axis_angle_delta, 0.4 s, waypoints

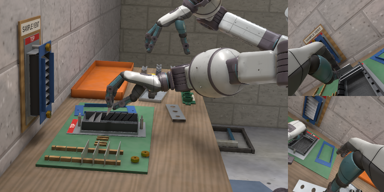R 700 -16 258, 0 0 -100, 100 0 0, 119, tips 21 -14 152, 30 130 154, 6 130 155. L 878 229 107, 63 10 -77, -78 -2 -63, 0, tips 21 -48 152, 30 -66 154, 6 -67 155. Base. Camera 757 1595 512, 2 -96 -26, -100 -3 5

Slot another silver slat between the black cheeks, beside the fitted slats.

right position: 0.0 0.0 0.0
left position: -0.8 -2.5 -2.1; rotation: 0.16 -0.97 0.18 4.0; gripper: 0.0; thumb: 0.1 -1.0 -0.3; index: 0.0 0.7 -0.3; middle: 0.0 0.3 -0.2
base: 0.0 0.0 0.0
